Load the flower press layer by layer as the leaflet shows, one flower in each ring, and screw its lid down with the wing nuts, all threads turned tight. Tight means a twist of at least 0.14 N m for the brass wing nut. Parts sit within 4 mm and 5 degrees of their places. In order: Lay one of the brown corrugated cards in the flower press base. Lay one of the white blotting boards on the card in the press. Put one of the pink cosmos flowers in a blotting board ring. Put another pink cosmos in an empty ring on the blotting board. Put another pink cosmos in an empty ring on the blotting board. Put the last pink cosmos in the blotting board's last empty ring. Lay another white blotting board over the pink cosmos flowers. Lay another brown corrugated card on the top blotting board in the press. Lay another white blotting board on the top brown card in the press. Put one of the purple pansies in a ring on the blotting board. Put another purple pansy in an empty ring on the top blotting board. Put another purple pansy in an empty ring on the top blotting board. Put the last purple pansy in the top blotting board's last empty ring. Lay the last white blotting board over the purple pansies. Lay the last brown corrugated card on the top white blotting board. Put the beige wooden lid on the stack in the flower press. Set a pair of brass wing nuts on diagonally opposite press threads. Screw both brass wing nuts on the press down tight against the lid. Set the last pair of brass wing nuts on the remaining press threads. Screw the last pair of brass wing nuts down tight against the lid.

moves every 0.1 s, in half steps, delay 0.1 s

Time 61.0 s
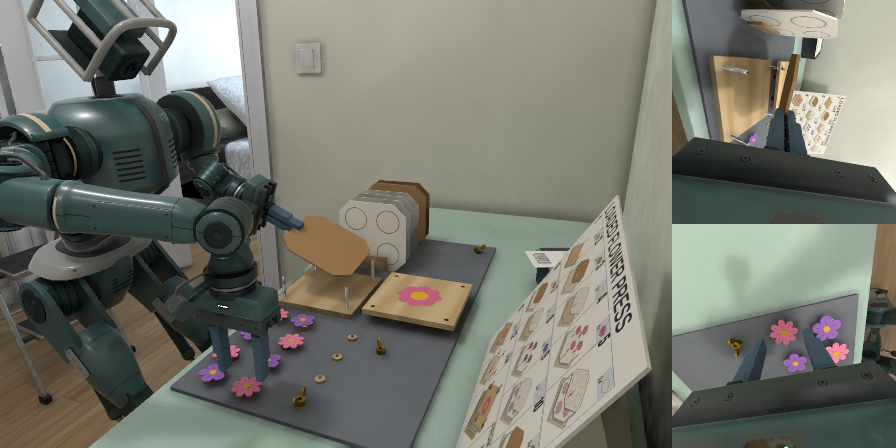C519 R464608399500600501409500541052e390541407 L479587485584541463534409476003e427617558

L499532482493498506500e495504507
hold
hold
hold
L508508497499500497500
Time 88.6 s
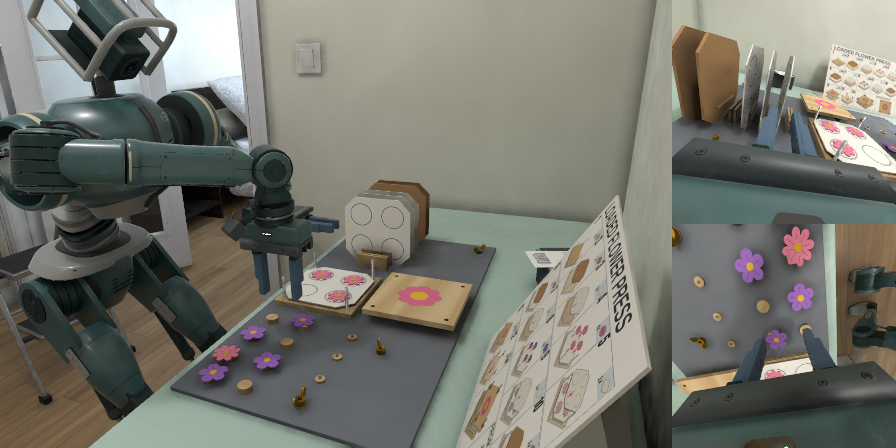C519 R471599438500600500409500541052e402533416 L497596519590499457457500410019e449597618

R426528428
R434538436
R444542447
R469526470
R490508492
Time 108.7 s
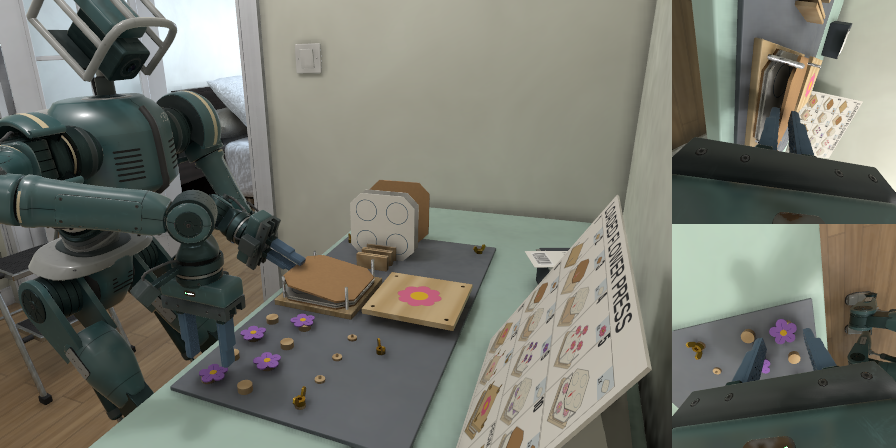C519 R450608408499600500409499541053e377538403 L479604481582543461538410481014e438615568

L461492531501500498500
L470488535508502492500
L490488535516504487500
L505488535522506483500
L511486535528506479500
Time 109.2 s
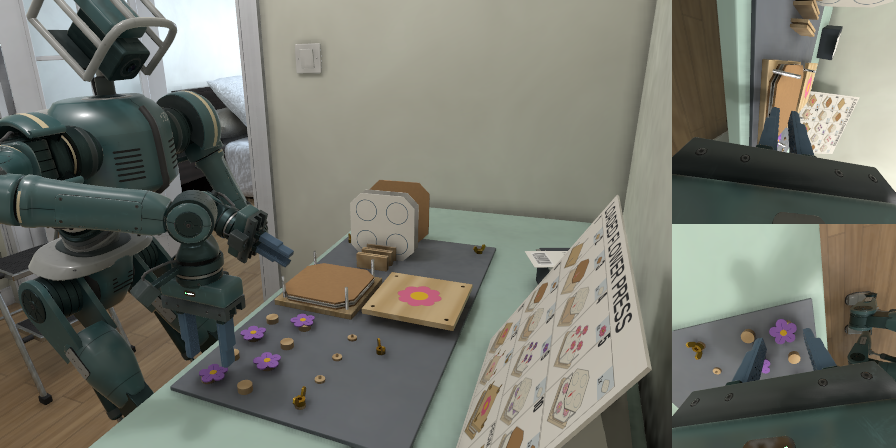C519 R450608408499600500409499541053e377538403 L473602489584540462531409473014e436616574

L513488536528506479500
L515488537528508479500
L516490535528508479500
L517492533528508479505
L519492532526508478500
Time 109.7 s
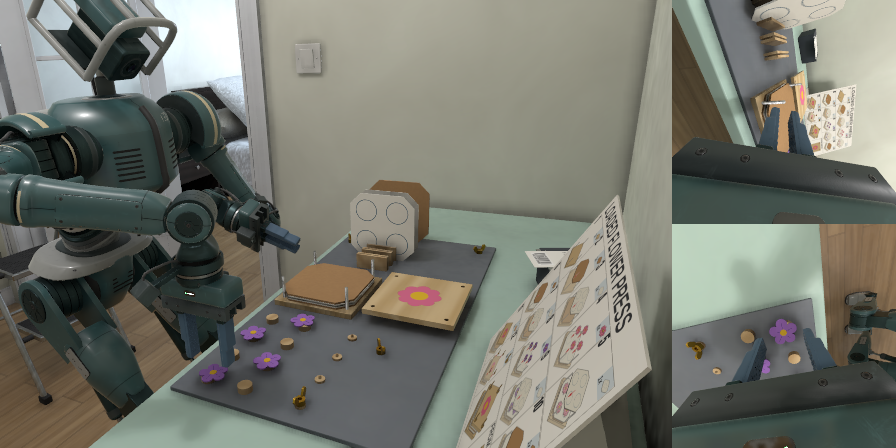C519 R450608408499600500409499541053e377538403 L477599499588532466511415448014e444613583

L521492533526508478500e531474541
L522494531528506479500
L525496530529506477500
L525498530529508477500
L525498530528508479500
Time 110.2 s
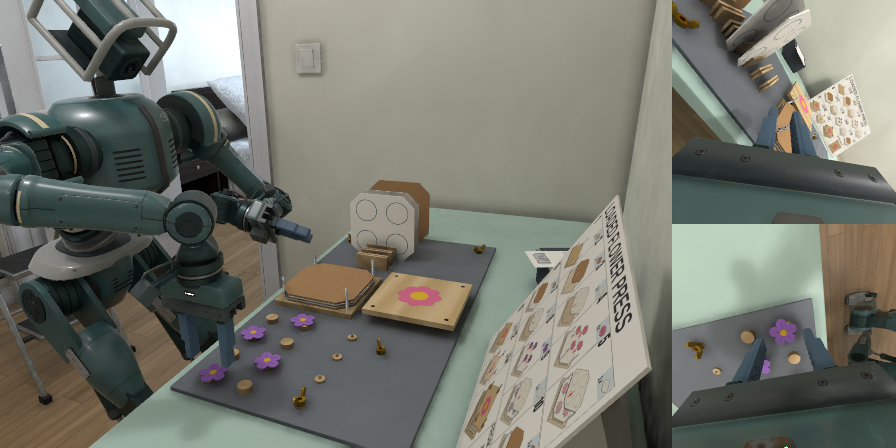C519 R450608408499600500409499541053e377538403 L483597508592522467490432427019e451606594

L525498528526508478500
L525498528526508478500
L525498528528508479500
L525498528528508479500
L525500528528508479500
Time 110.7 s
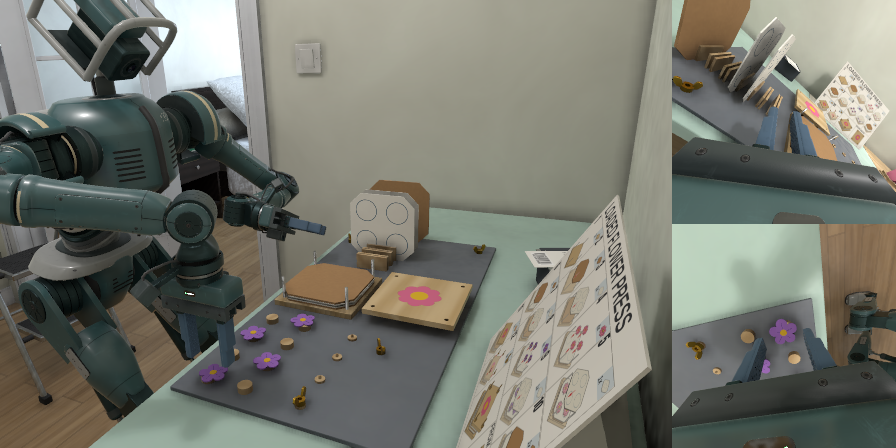C519 R450608408499600500409499541053e377538403 L490596515593512464472458414019e456598607

L525500528528506479500
L525498528526506478500
L525498528527508477500
L525500528528508479500
L522500526525506480500
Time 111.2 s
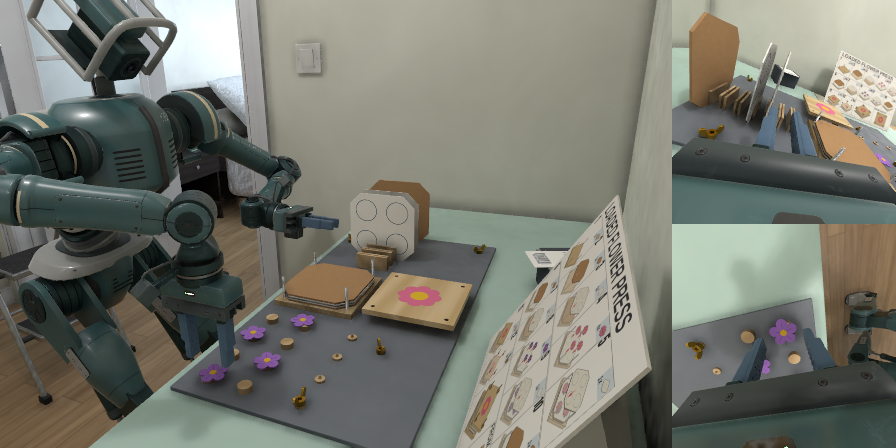C519 R450608408499600500409499541053e377538403 L497596523591503460460488409019e457589618

L515498517516504487500
hold
hold
hold
hold
L518502494e509494493
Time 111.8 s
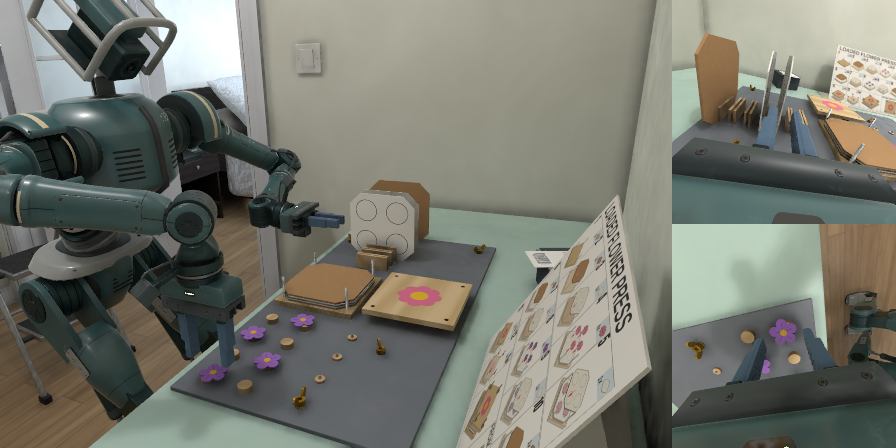C519 R450608408499600500409499541053e377538403 L500596526591500458458500409019e457584623

L536504487
L539502484
L532500485
L518500492
hold
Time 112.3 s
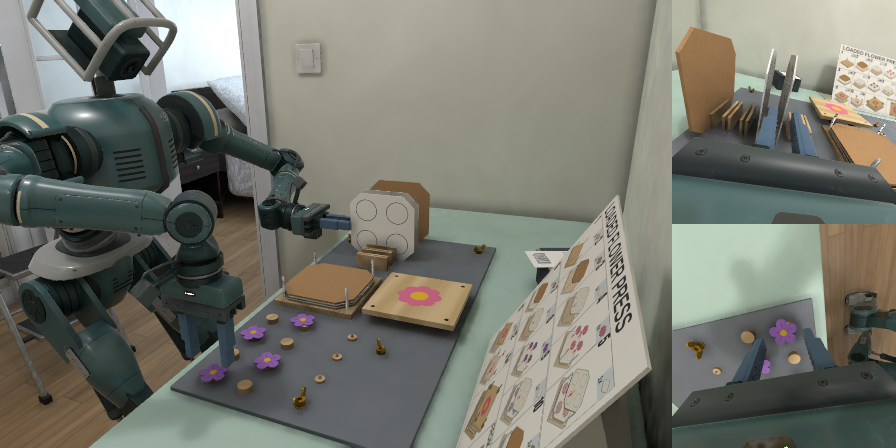C519 R450608408499600500409499541053e377538403 L507596523591500458458500409019e459584620

hold
L500500500502498501481
hold
L500500500500500500500
hold
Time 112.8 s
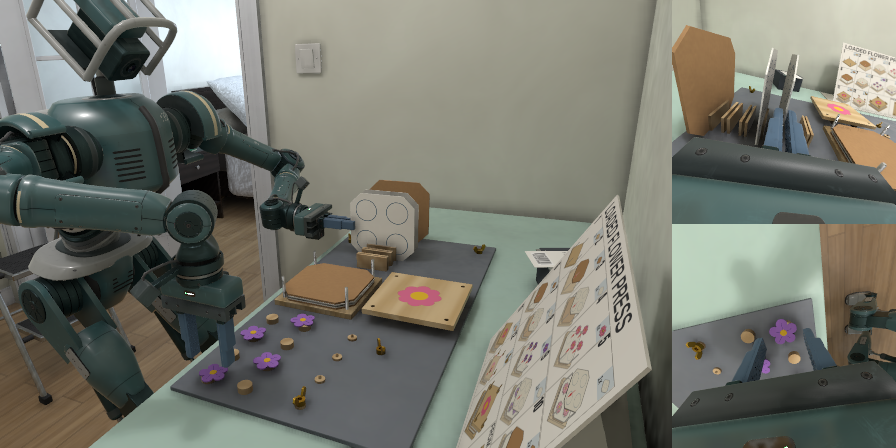C519 R450608408499600500409499541053e377538403 L508596523591501458458501409002e460584619

L497494501
L484466507
L471436512497500501500
L470440505493498506500
L475458492487496510500
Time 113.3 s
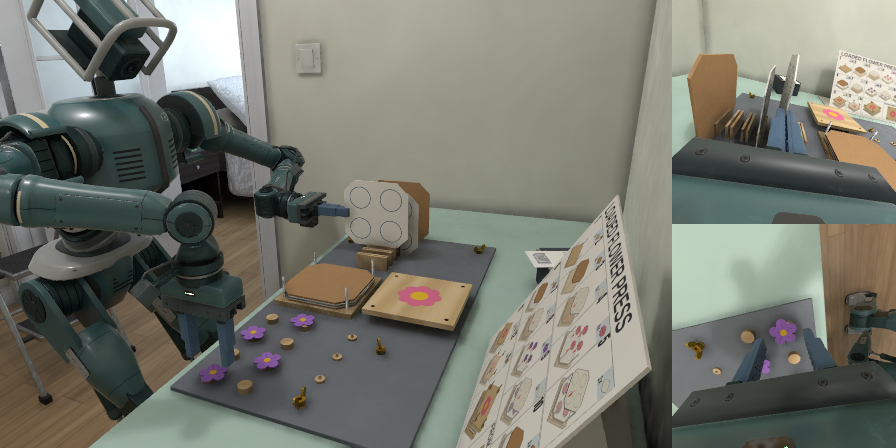C519 R450608408499600500409499541053e377538403 L504588525591501459459499409001e460581622

L480474481479494515500
L483484473473492519500
L483488469469492522500e512526449
L481490468469492522500
L481490466469492522500
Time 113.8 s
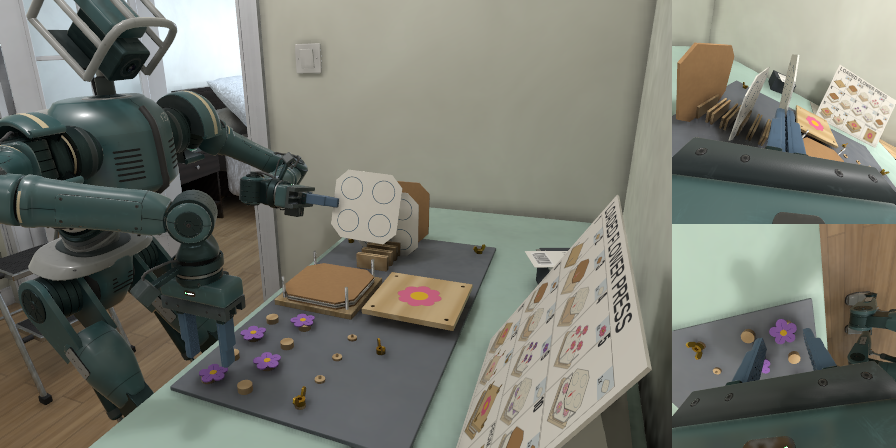C519 R450608408499600500409499541053e377538403 L498582518593508463467472410001e462586613

L481492466469492522500
L481494468469492522500
L481496468471492523500
L481498468471492523500
L481500466471492523500
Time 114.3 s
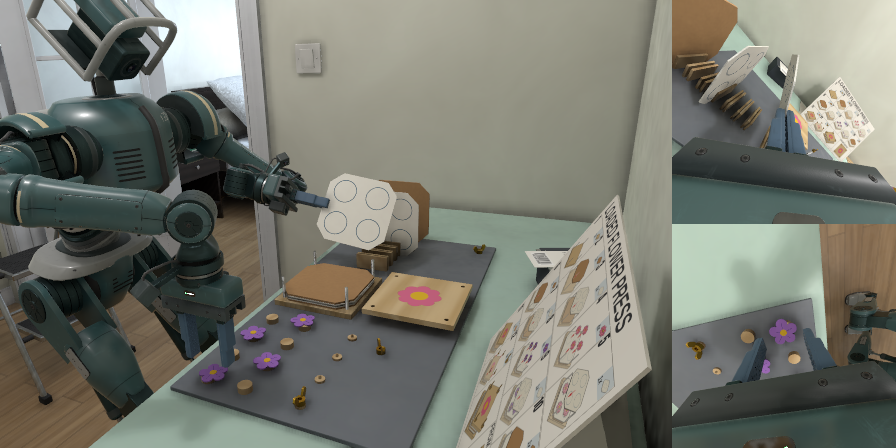C519 R450608408499600500409499541053e377538403 L493580509593518467483442421001e462594597

L480502466471490523500
L477504467469490522500
L479506467469492522500
L480508466469492522500
L478508465471492523500
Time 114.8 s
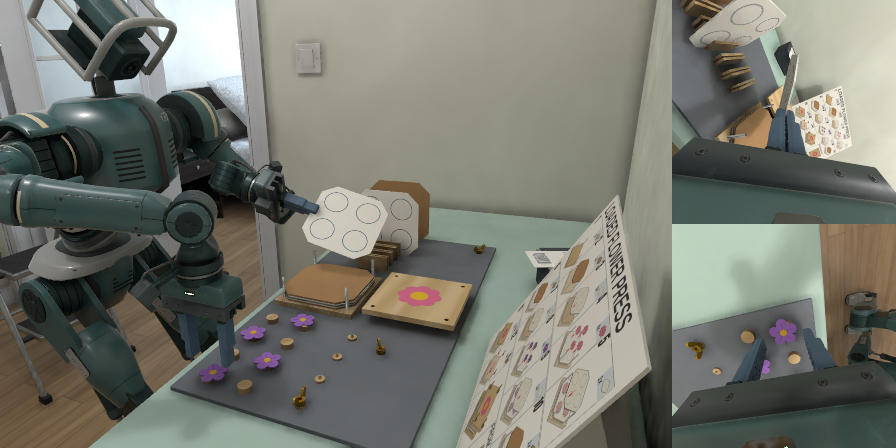C519 R450608408499600500409499541053e377538403 L487581500590529468504420440001e458602581

L478508465472492521500
L478510465472492521500
L480510466469492522500
L481514466472492521500
L483518463475494520500
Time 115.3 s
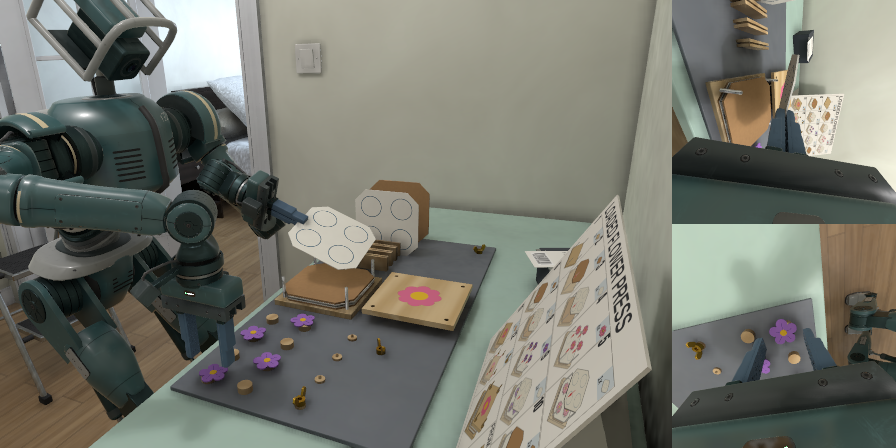C519 R450608408499600500409499541053e377538403 L481584490586538465526410466001e449608568

L487530458476494516500
L491536459479494513500
L495524474490498509500
L499508491497500503500
hold
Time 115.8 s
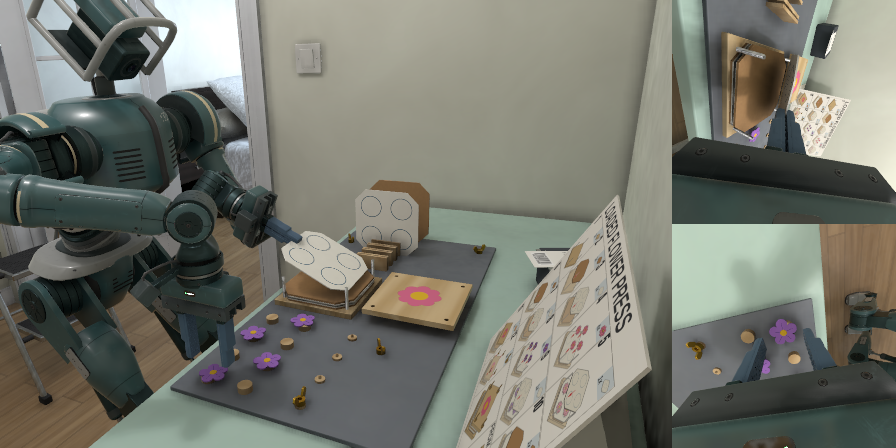C519 R450608408499600500409499541053e377538403 L479591481582543463539410482001e442611562

hold
R500516500501500498500 L507506494
R503530499 L515514491499502497500
R503532499503500499500 L515516491
R502524501 L509512495
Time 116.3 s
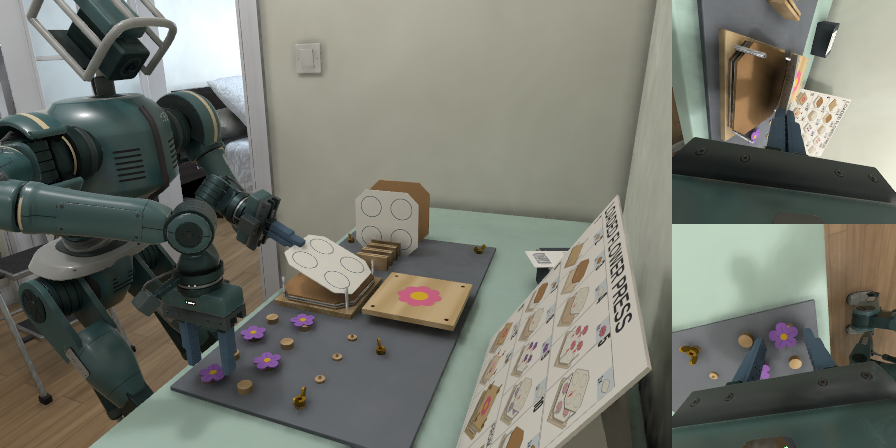C519 R451612408500600500409500541053e377539403 L481593480583542462538409482001e442611563

L503506497
R500504500
hold
R500500500500500500489 L502500501500502500513
hold
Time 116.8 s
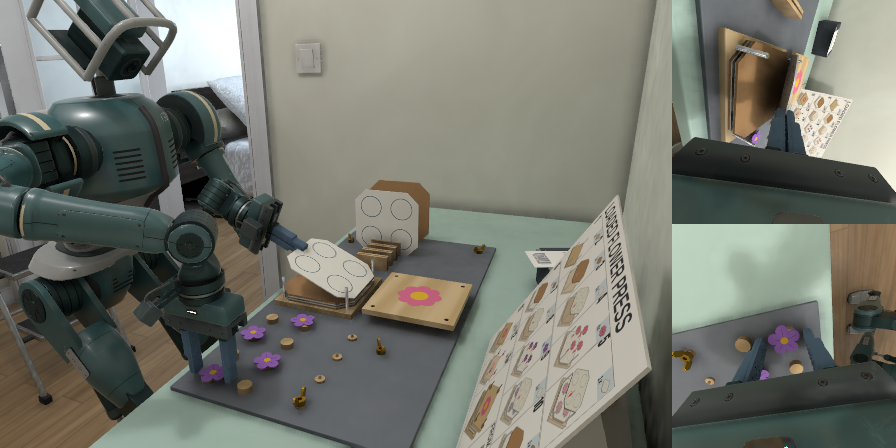C519 R451615408500600501409500541051e377541403 L482594479582541461537409482002e442611563

L500500500500500500500
R500500500500500500497
R502494501 L497502501
R509470510 L495516502
R517442522500500500496 L491530505
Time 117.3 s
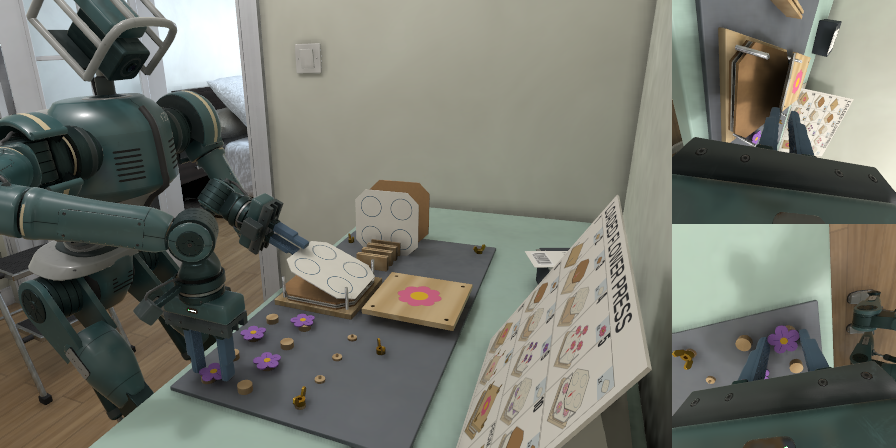C519 R451614409500600501409500542042e377541403 L481594479582541461537409482014e442611564

R530430543500500500509 L489536506
R543436559e542466519 L490536504
R552460569 L492530503
R559484576 L489518506
R562498580 L473504517e494506515
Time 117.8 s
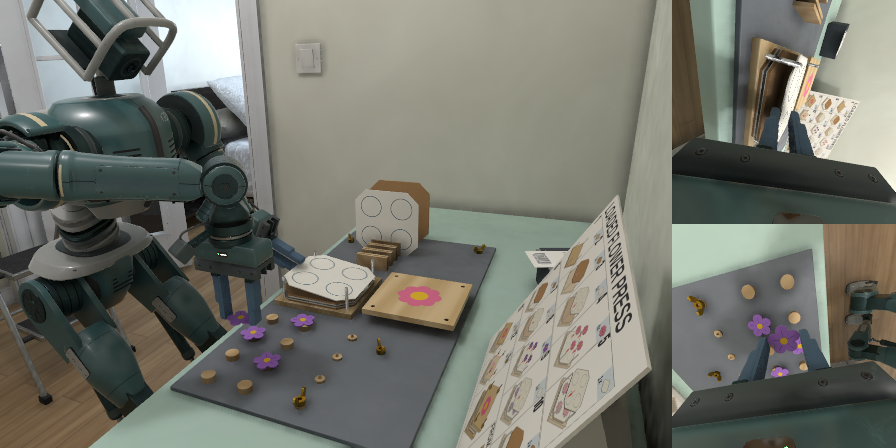C519 R462599423500600501409500542043e386534407 L479603481582542461537409482014e439614568

R563500582 L462492530501500498500e494506519
R563500582 L471488538509502493500
R562500580 L492488540518504488500
R563500582 L507488540522506483500
R563500582 L514488540525506480500
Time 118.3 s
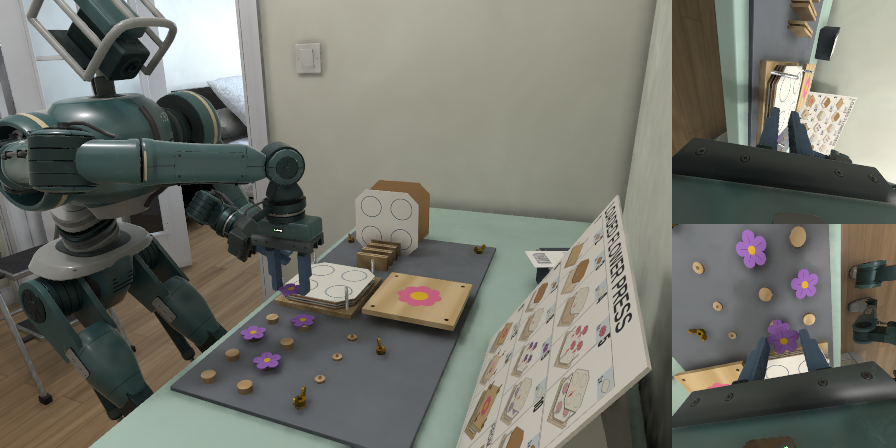C519 R479599445500600501409500542043e406534419 L473601490584539463531409473014e439615574

R561500582 L517490542529508477500
R562500580 L518490540529508477500
R564500581 L521490539528506479500
R560504579 L521492539528506479505
R553518570 L523494538528508479500
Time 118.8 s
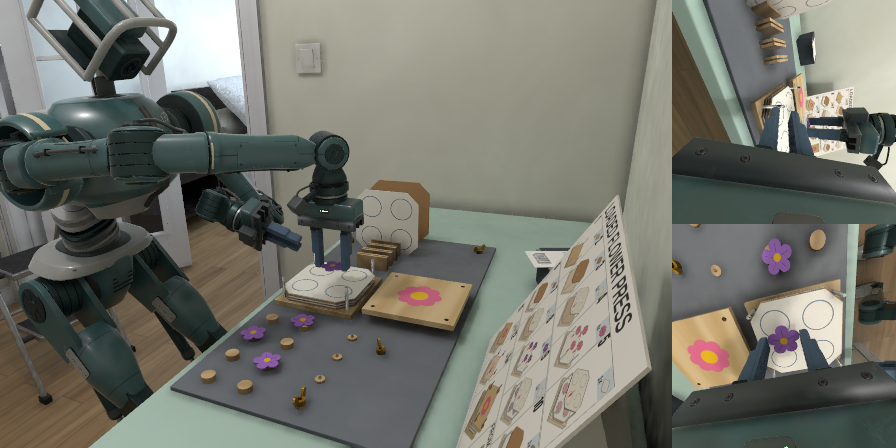C519 R497599468500600501409500542043e424537441 L478598501589531466510415448014e446611585

R544534555500500500500 L524496536528508479500
R529544534 L526498537528508479500
R515544517 L527496535526508478500
R505528504 L527498533528506479500
L527500533528506479500
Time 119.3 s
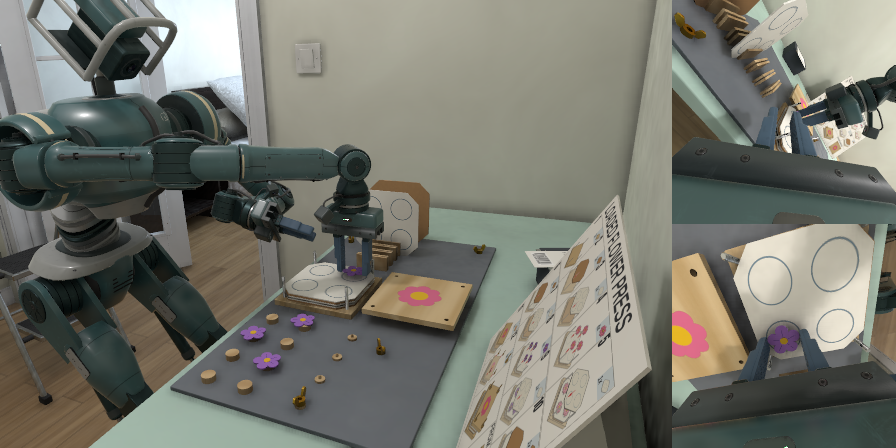C519 R505608479500600501409500542043e432545461 L485597511592521466489432428019e452604599

L527498535528508479500
L527498535528508479500e516460550
L527498533526508478500e513458547
L527498533526508478500
L527498535528506479500
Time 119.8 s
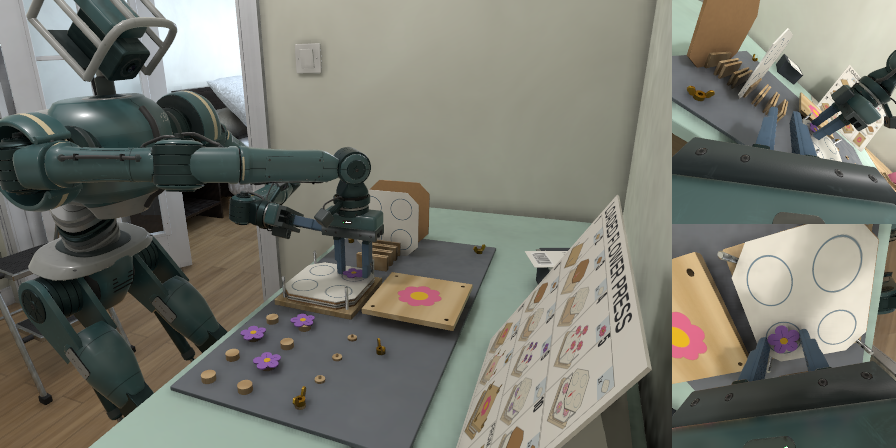C519 R505609479500600501409500542043e432545461 L493597520593511464472457414019e456594612

L527498533528506479500
L527500533528508479500
L527500533528508479500
L527500533529508477500
L525498530525506480500
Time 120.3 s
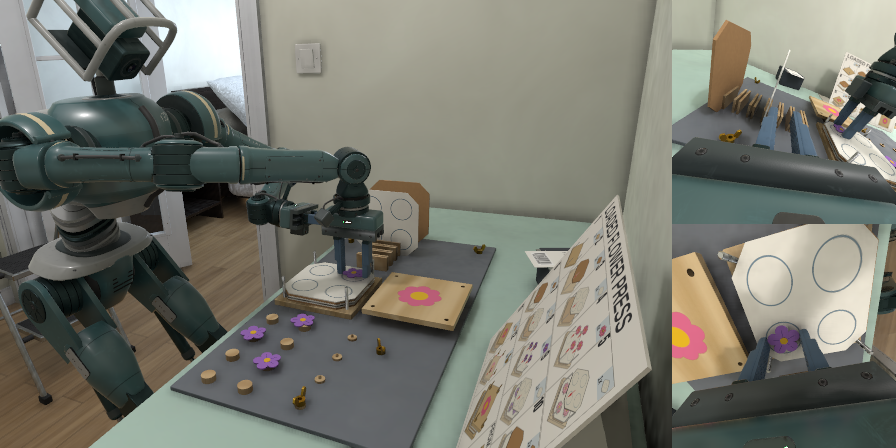C519 R505609479500600501409500542043e432545461 L500596530591503460460488409019e456584624

L514500519515504489500
hold
hold
hold
hold
R502502501498500499500
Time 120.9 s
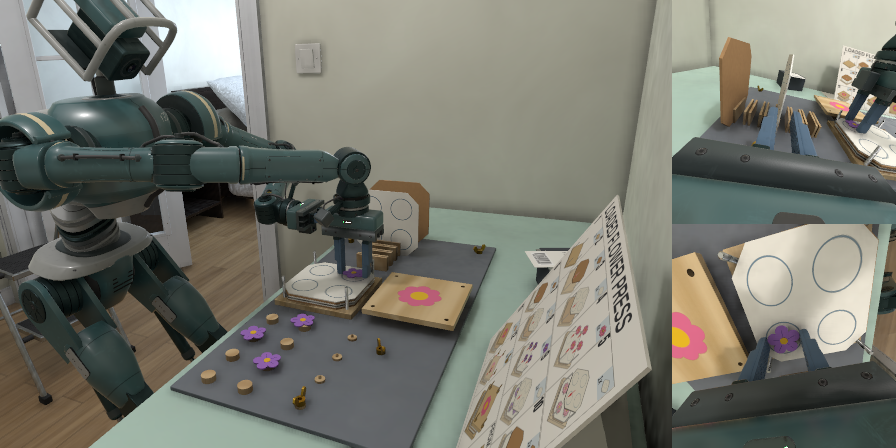C519 R505609479500600501409500542043e432545461 L503596533591500457457500409019e455579629

R501502503497498501500
R501502503
R500502500500500500510
hold
hold
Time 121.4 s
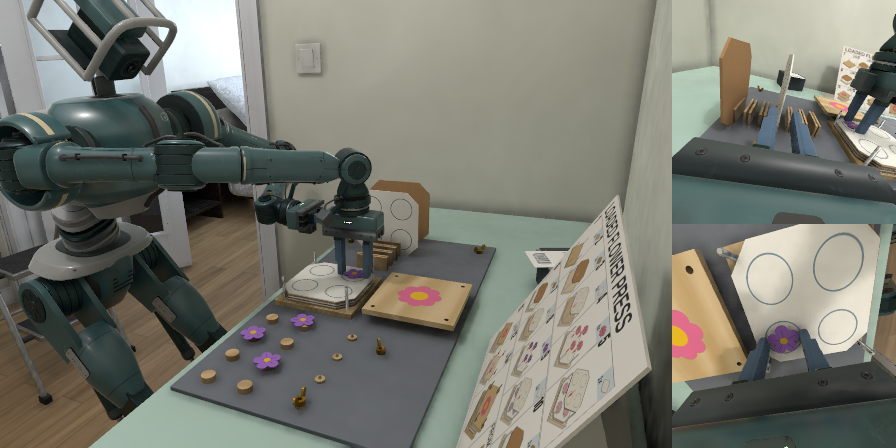C519 R505609479500600500409500541047e432546462 L503596533591500458458500409019e455579629

hold
hold
R500490500
R499478497
R489458485
R477446467
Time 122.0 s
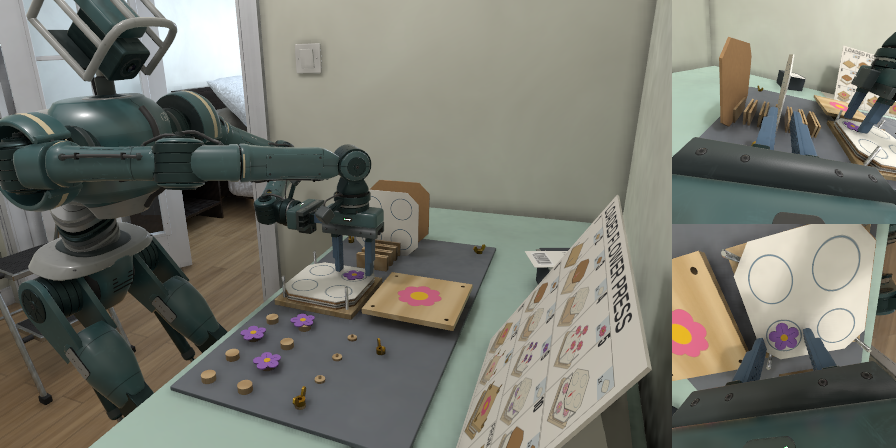C519 R505607479500600500409500541053e432544462 L503596533591500458458500409019e455579629

R463460443
R451486430e461470406
R448500422
R446504421
R447516424
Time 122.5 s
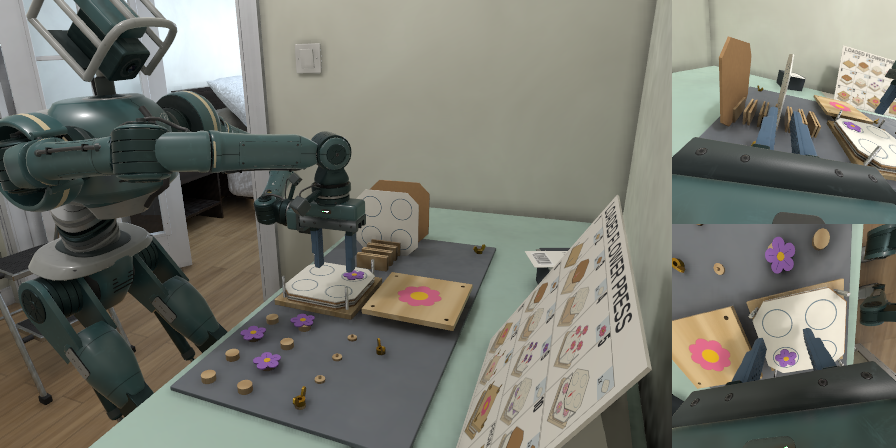C519 R494599463500600500409500541053e423536440 L503596533590500457457500410019e455579629

R451528430
R458538439
R468540452
R483528473
R495510491498500499500
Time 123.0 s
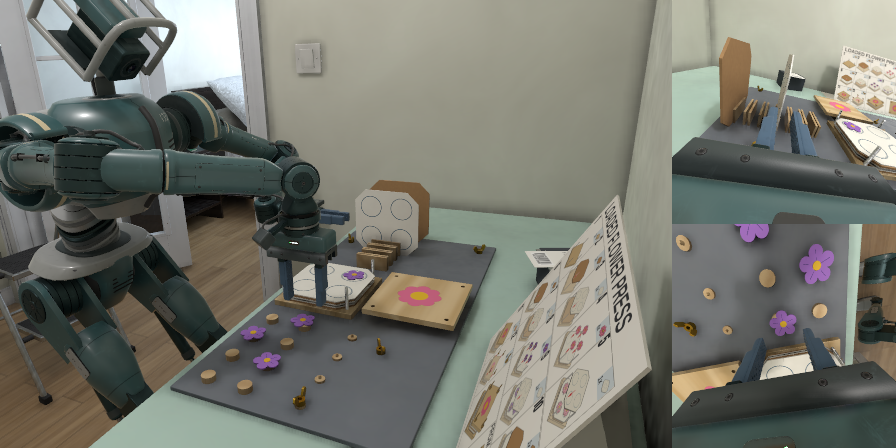C519 R482607446500600500409500541053e411538423 L503596533591500457457500409019e455579629

hold
hold
R500516500 L500500500
R502530501501502503500
R502530501
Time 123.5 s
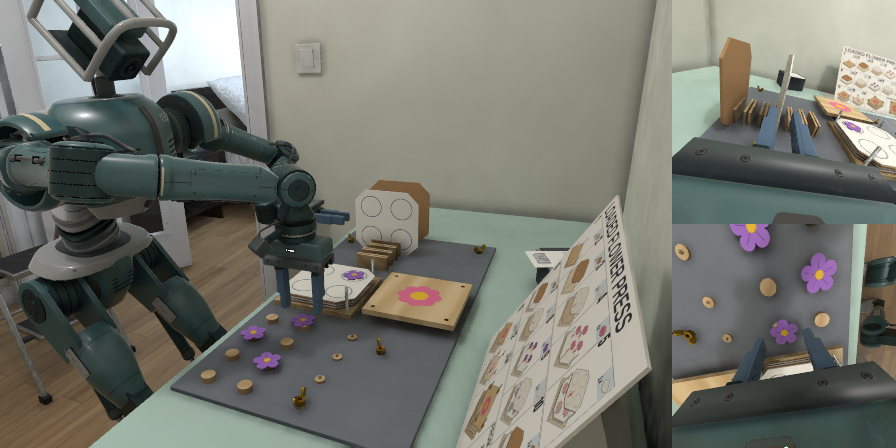C519 R481609445500600500409500541053e411539422 L503596533591500458458500409019e455579629

R502522501
R500512500
R500504500
hold
R500500500500500500488
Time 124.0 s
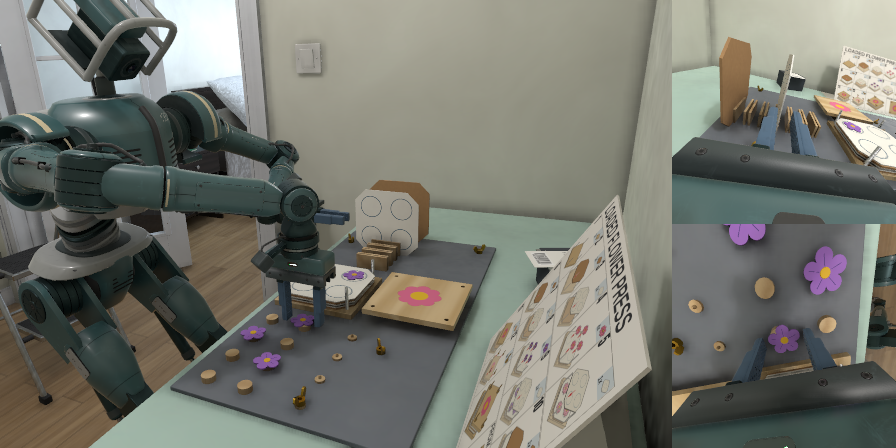C519 R481615445499600500409499542053e412542423 L503596533591500458458500409019e455579629

hold
hold
hold
R500480504
R502448512
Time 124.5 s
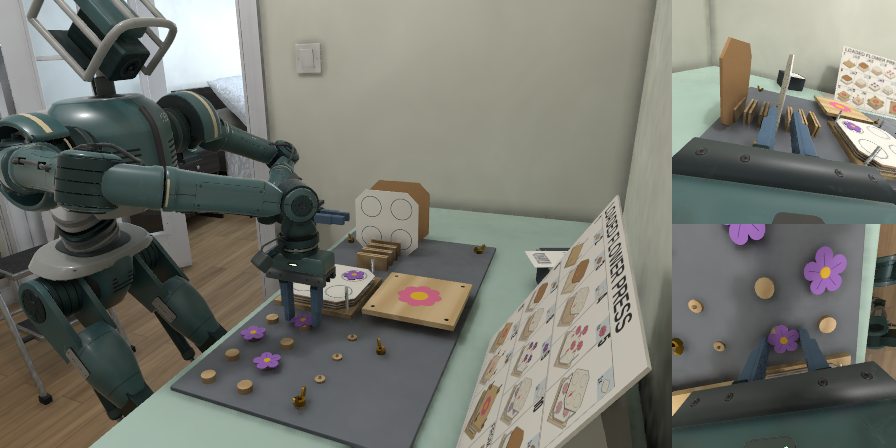C519 R481614445499600500409499542042e412542423 L503596533591500458458500409019e455579629

R506430528
R508432553
R512452576e524466536
R516476593e533480546
R517494600
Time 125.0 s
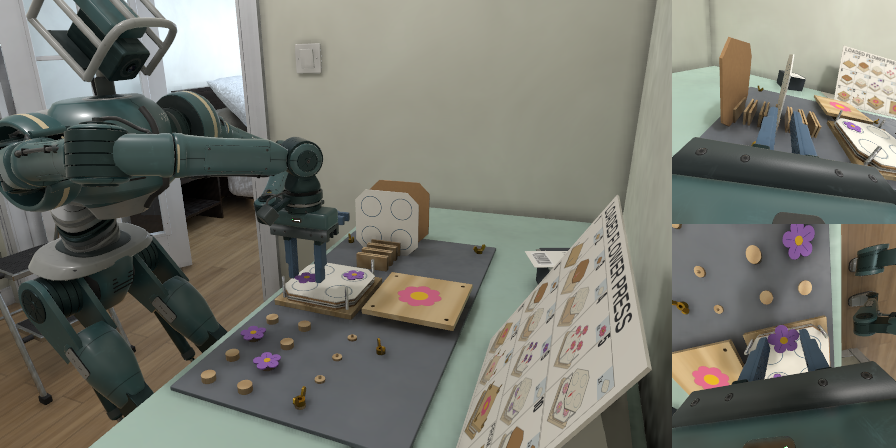C519 R484599458499600500409499542042e415534428 L503596533591500458458500409019e455579629

R518502603
R516512597
R513526583
R510538558
R507546531
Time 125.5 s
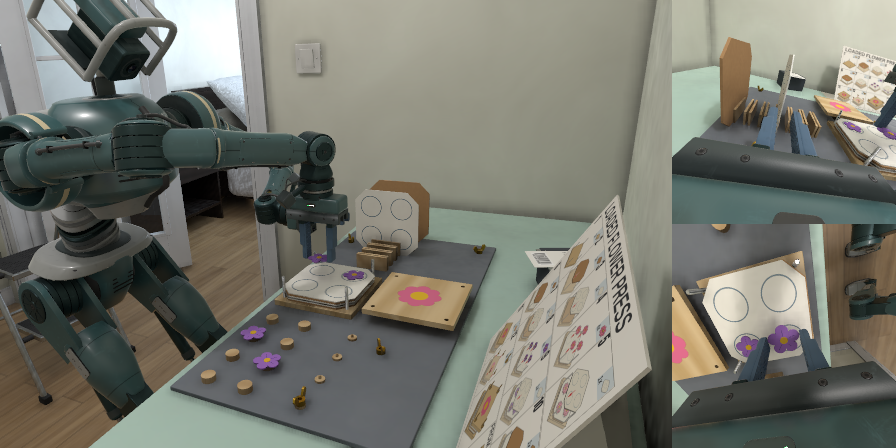C519 R488602484499600500409499542042e425535443 L503596533591500458458500409019e455579629

R503540514
hold
R500504500
hold
hold
R500500500498498499500
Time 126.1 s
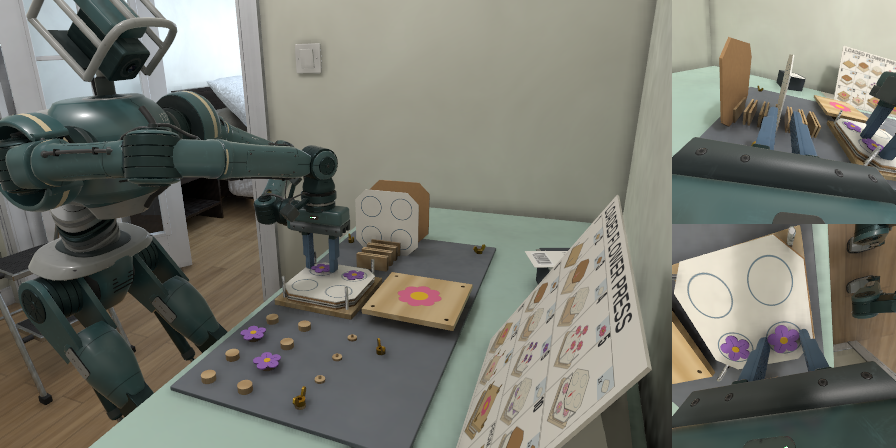C519 R489609487499600500409499542042e427539446 L503596533591500458458500409019e455579629

R500502500
R500502500
R500502500500500500510
R500502500
hold
